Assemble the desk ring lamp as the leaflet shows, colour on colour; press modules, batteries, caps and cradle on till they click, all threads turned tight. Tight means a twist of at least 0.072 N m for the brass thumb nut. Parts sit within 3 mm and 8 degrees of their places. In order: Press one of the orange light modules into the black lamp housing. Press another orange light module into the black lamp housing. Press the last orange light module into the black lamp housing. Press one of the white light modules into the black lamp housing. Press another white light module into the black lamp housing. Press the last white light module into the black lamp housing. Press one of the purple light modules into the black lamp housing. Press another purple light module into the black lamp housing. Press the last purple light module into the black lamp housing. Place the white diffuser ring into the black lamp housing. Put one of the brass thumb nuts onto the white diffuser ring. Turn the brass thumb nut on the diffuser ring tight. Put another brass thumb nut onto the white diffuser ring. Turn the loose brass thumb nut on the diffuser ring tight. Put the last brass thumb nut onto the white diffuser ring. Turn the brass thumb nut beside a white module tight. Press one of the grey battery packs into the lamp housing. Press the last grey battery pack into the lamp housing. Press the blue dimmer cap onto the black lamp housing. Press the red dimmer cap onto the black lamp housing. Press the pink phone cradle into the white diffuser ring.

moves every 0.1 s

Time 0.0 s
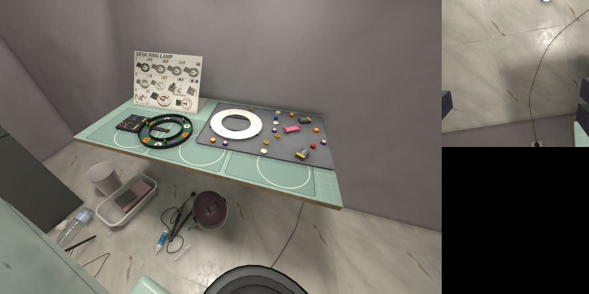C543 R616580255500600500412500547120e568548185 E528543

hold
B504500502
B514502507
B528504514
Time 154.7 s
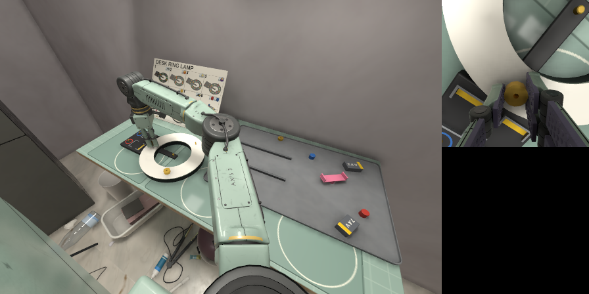C543 R427620386500600500505500400023e500571334 E528543

R500500501500560500500
R500500501500561500500e500498500
R500500501500561500500
R500500501500559500500
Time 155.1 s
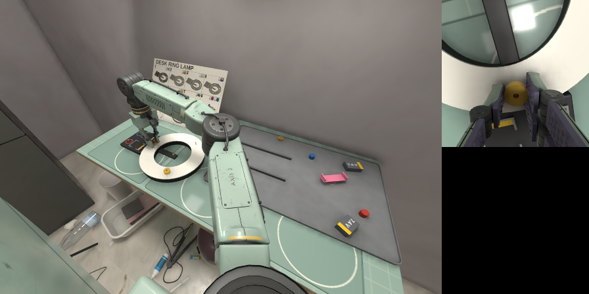C543 R428620386500600499425500434022e500571334 E528543

R500500501501559500500e499498501
R500500501501561500500
R500500501501560500500e501498500
R500500501500560500500
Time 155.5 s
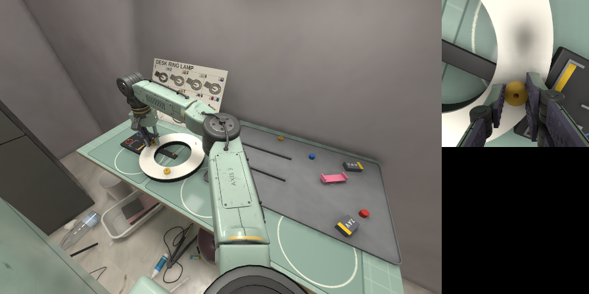C543 R427620386500600500402500518022e500571334 E528543

R500500501500560500500e499497500
R500500501500559500500
R500500501500561500500
R500500501500559499500e499497499
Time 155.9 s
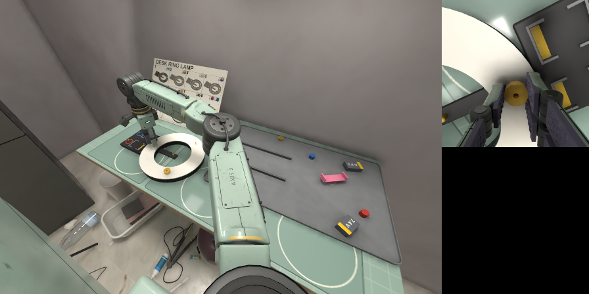C543 R427620386500600500452500588022e500571334 E528543

R500500501500560499500
R500500501500560500500
R500500501500548500500e499497500
R500500501500523500500
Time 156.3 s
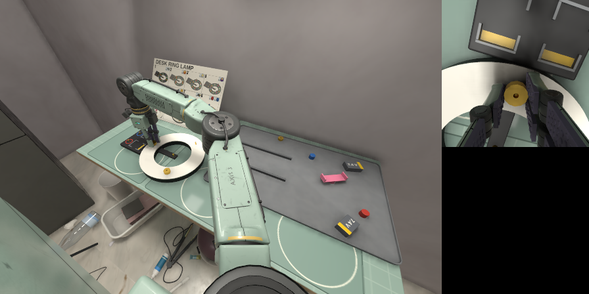C543 R427620386500600500524500597022e500570334 E528543

R500500501500506500500
hold
hold
R501500501501499500510
R501500501501499500509
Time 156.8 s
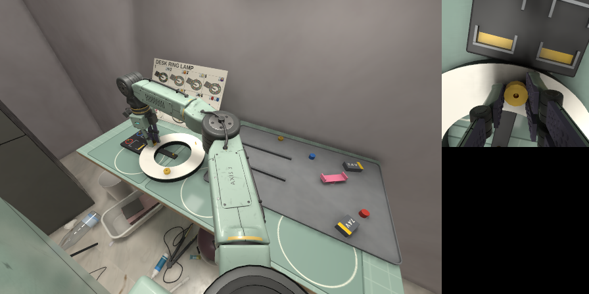C543 R427620386500600500526500597023e500569334 E528543

R501500501500500500500
hold
R499500500500486500500
R500500500500463500500
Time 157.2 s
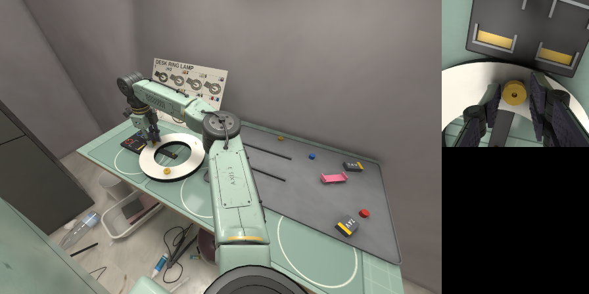C543 R427620386500600500518500598032e500569334 E528543

R500500500500447500500e500502500
R500500500500440500500
R500499500500440500500e501499499
R500500500500440500500
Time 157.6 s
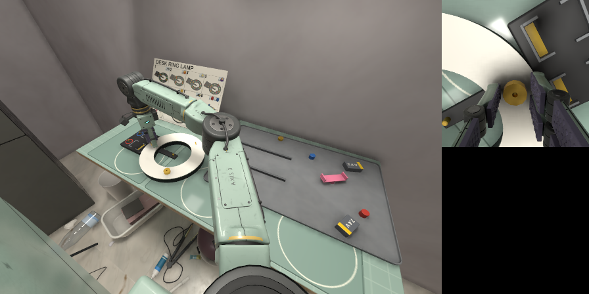C543 R427620386500600500439500579032e500570334 E528543

R500500500501441500500
R500500500500442500500e499499500
R501500501500440499500
R500500500500441500500
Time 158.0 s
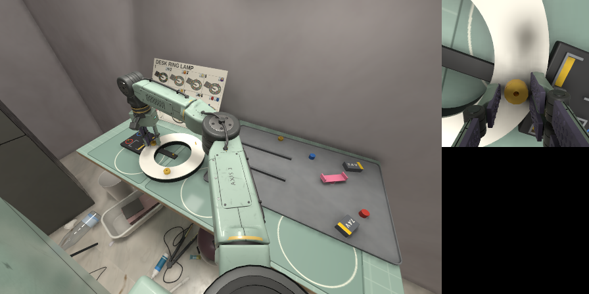C543 R428620387500600500400500504032e500570334 E528543

R499501500500440500500e499501500
R500500501500441500500
R500499500500441500500
R500500500500441500500e502500499
